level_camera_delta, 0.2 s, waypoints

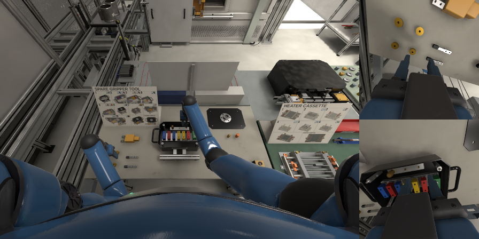R 49 783 457, 0 100 0, 100 0 0, 44. L -399 794 237, 0 100 0, 98 0 18, 48. Base. Head 0 58. Camera 906, 0 85 53, 100 0 0

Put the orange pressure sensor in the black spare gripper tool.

R561501493500500500500 L500500501501501500500 B500500500 E503503
